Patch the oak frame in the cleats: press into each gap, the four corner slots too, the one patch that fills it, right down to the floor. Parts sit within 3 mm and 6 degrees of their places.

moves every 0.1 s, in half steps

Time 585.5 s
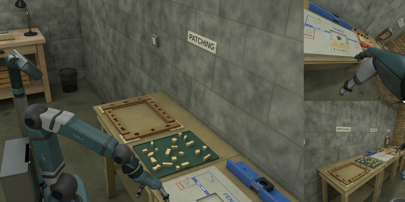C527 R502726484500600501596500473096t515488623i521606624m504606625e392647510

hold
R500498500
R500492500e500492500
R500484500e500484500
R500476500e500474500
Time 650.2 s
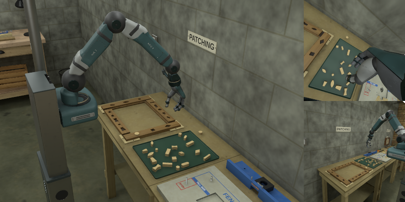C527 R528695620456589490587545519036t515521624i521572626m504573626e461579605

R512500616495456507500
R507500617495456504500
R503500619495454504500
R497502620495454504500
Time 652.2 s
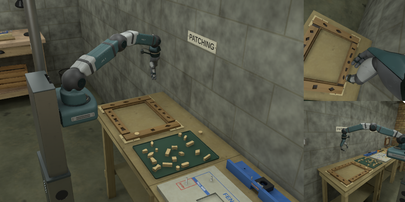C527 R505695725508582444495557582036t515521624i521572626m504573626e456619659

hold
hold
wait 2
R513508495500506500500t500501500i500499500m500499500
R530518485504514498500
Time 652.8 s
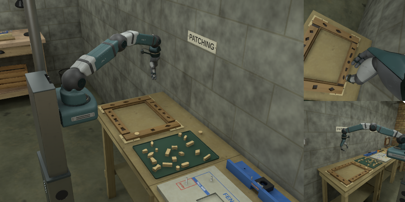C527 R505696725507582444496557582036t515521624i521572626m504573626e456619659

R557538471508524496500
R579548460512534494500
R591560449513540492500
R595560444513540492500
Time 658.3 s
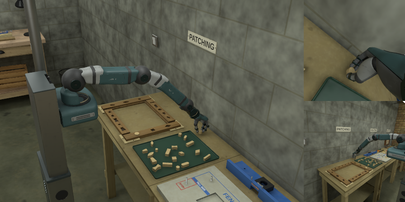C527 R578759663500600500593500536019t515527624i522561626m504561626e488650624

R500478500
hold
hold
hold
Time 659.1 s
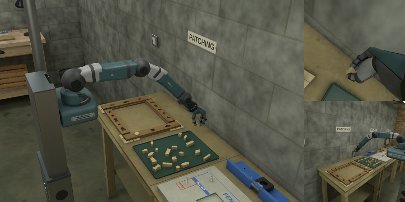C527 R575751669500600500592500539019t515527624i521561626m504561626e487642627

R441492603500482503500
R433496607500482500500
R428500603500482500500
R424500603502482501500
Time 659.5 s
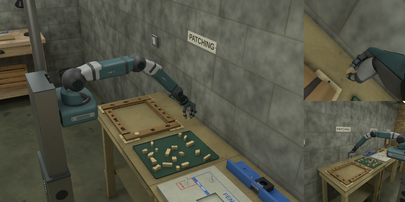C527 R560750692499600500585501552019t515527624i521561626m504561626e482639637

R419500602502482501500
R416500600502480501500
R414498596500480500500
R410500591502480501500
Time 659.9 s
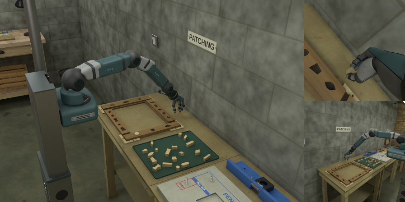C527 R543750712499600500577500564019t515527624i521561626m504561626e475638647

R408500587502482501500
R406500583502482501500
R407500577502482501500
R415500565502484501500
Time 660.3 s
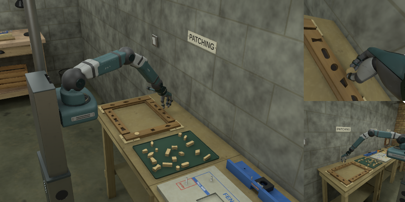C527 R524750728499600501569500573019t515527624i521561626m504561626e466636656

R439506545500488500500
R465512526
R484516513
R494512505502500501500
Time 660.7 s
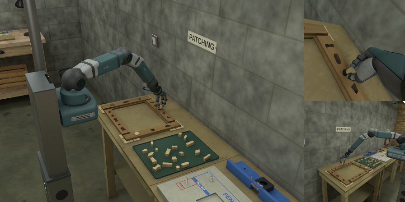C527 R517752732498600501566500576019t515527624i521560626m504561626e463637659

R497508500
hold
hold
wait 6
R498504503500498500500
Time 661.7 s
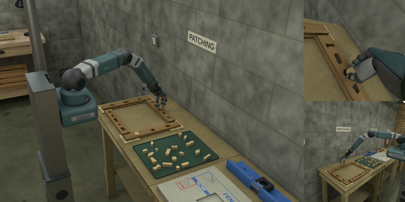C527 R517753733498600501566500575019t515527624i521560626m504561626e463638659

R494508505
R495512504500498500500
R499510502
R500510500
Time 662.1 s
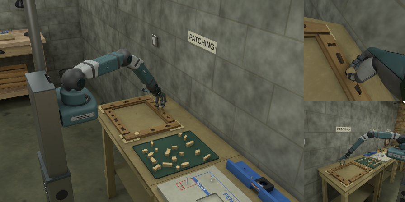C527 R516755733498600501565500576019t515527624i521560626m504561626e462640660

hold
R498504499
hold
R500502500
hold
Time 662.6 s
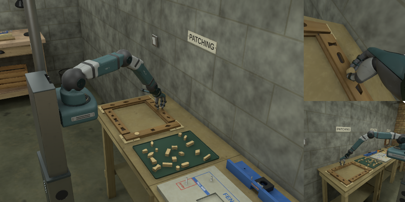C527 R516756733498600501565500576019t515527624i521560626m504561626e462641660

R500502500
hold
hold
hold
hold
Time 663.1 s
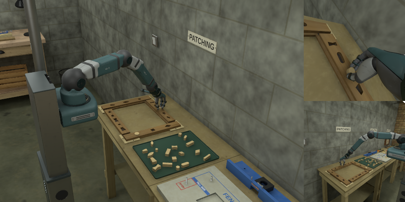C527 R516756733498600501565500576019t515527624i521561626m504561626e462641660

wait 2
R500504500
R500506500
hold
Rt500507499m501498499
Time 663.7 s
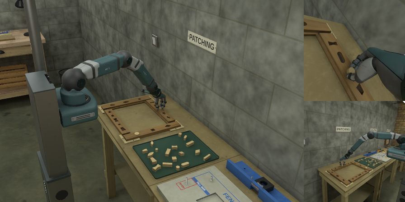C527 R516757733498600501565500576019t515527624i521560626m504561626e462642660

hold
hold
hold
hold
hold
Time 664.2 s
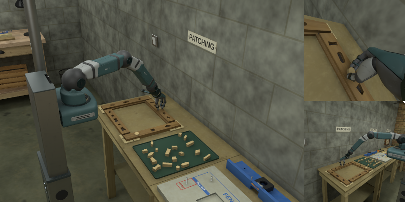C527 R516757733498600501565500576019t514527625i521560626m505560625e462642660

Rt500504499i500497499m500499499
Rt500500499i500499500m500499500
Rt500498500i500502500m500502500
Rt500496500i500505500m500505500
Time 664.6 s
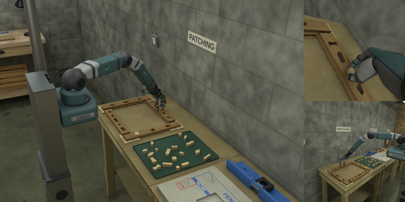C527 R516757733498600501565500576022t514525624i521562626m505562625e462642660

Rt501491500i500514499m500511500
Rt501493500i500512499m500511500
Rt501498500i500507499m500507500
Rt500502500
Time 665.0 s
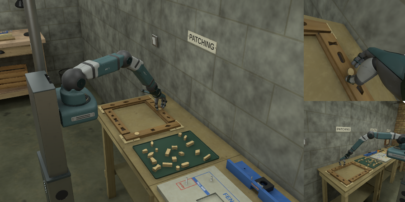C527 R516757733498600501565500576038t515519624i521573625m505573625e462642660

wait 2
R500498500t500501500
R500494500
R502486501
R505478503
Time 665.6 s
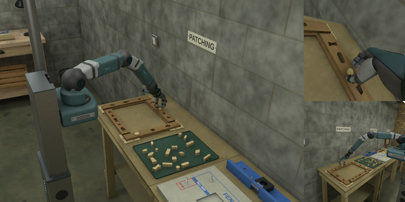C527 R516756733498600501565500576037t515521624i521573625m505573625e462641660

R512480511
R522490520
R522502520
R514510512500500500500
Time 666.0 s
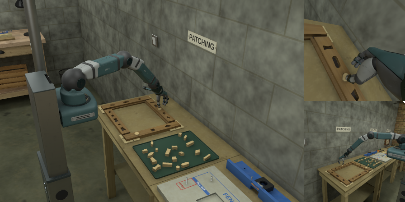C527 R520753737498600501565500576037t515521624i521573625m505573625e462644660

R505514503
R503514500
R501512498
R500506500
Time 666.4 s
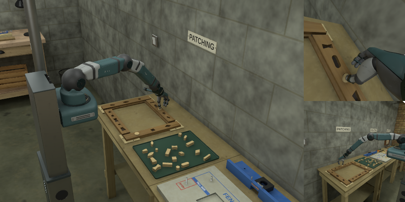C527 R521756737498600501565500576037t515521624i521573625m505573625e463647660

hold
hold
R501488496t500505500i500496500m500495500
R505472486500502500500
R515464461500506500500t500505500
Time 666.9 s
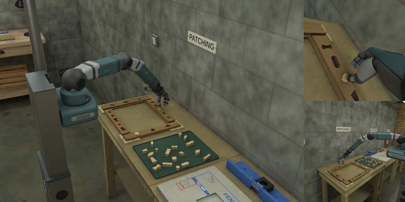C527 R521754736499600501565500576030t515524624i521570625m505569625e463644659

R522472430500510500500t500501500i500501500m499500500
R527484402500514500500t500504499i500498500m500498500
R530494384500516500500t500501500m500499500
R527498377500516500500t500503500i500499500
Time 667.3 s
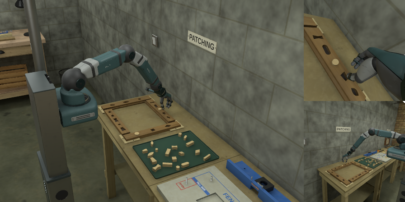C527 R525750721499600502571500571026t515527624i521569625m504568625e468631653

R524500375497516500500t500504500i500498500m500498500
R518500376497518500500t500499500i500499500m499500500
R514500378499518502500m500501500
R507500378500518500500m500501500
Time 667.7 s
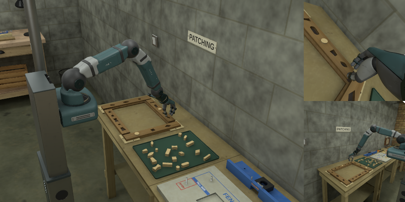C527 R529750693499600501580500560024t515528624i521567625m504567625e473622644

R503500380498516499500
R497500381498516499500
R492502385499518502500
R488502387499518502500
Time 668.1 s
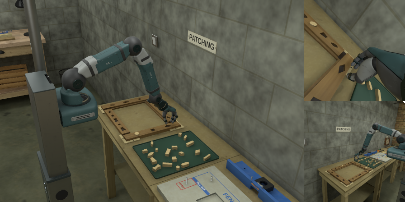C527 R529750669500600501587500550025t515527624i521567625m504567625e477616634

R484500389497516500500
R479500390497516500500
R474500394500518500500
R470500396500518500500
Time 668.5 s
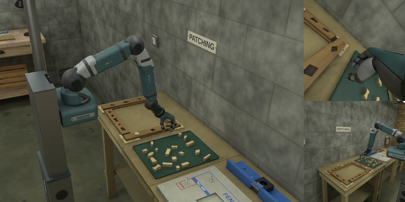C527 R525750650500600501592500540025t515527624i521567625m504567625e480611624

R466502401499518502500
R463502403497516500500
R459502408498516499500
R456504413498516499500
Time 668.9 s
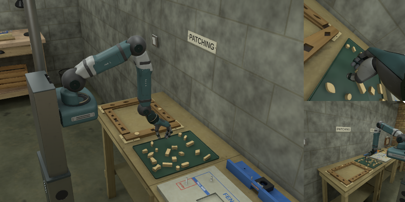C527 R517750628500600500596500527025t515527624i521567625m504567625e483609615

R457504421499516502500
R466504440499512502500
R477502462500508500500
R489500480
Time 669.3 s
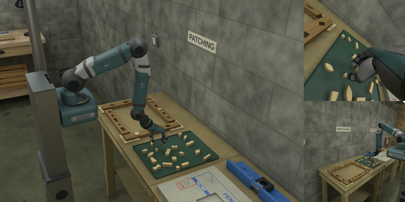C527 R509750616500600500598500518025t515527624i521567625m504567625e485610608

R497500491
R500500497
hold
hold
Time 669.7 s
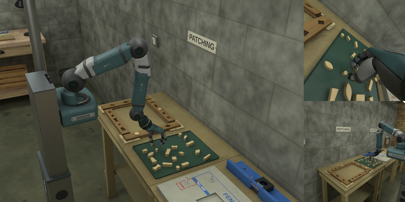C527 R509750615500600500598500518025t515527624i521567625m504567625e485610607

R500504500
R500512503
R500522503
R500530503
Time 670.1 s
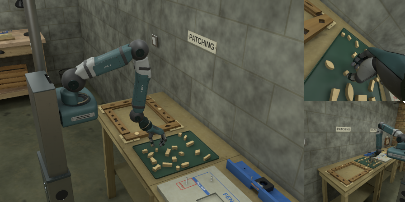C527 R509754616500600500598500518025t515527624i521567625m504567625e486612607

R498534499
R500532500
R500526500
R500518500
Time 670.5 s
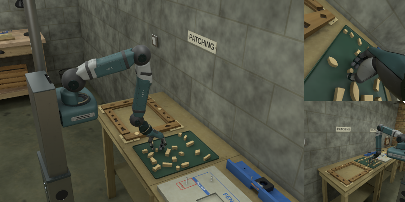C527 R509760616500600500598500518025t515527624i521567625m504567625e488619608

hold
hold
hold
Rt500505500i500496500m500495500
hold
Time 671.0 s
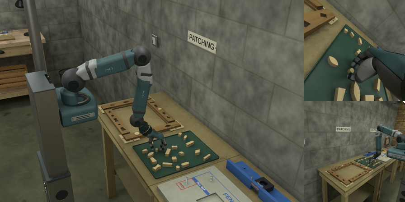C527 R509760616500600500598500518021t515529624i521565625m504565625e489620608

Rm500495500
Rt500504500i500496500m500495500
Rt500504500m500495500
Ri500496500m500495500
